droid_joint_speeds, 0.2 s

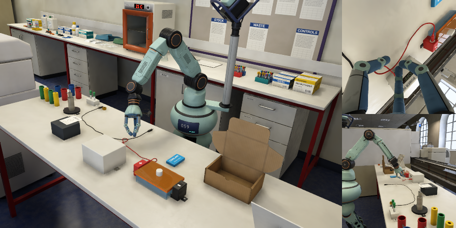R joints 32 30 110 75 35 -105, 533 -191 985, 58 24 -78, 79 8 61, 16, tips 0 -31 147, 7 4 147, -8 4 147. Torso joints 306. Base. Camera 1723 380 1697, -87 -27 -41, -32 95 5

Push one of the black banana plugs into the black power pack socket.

[0.15, -0.19, 0.14, -0.58, -0.41, 1.08, 0.90, 0.000, 0.000, 0.000, 0.000, 0.000, 0.000, 0.000, 0.000, 0.000, 0.000, 0.000, 0.000, 0.00]
